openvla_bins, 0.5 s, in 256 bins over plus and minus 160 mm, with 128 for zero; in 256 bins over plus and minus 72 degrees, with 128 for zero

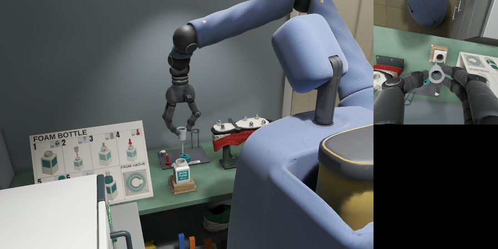R -18 12 1264, 3 91 41, -94 16 -29, 27, tips 0 -26 176, 15 23 178, -15 24 178. Base. Camera 780, -5 -91 -41

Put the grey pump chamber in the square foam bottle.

124 136 114 128 128 129 21 128 128 128 128 128 128 128 128 128 128 128 128
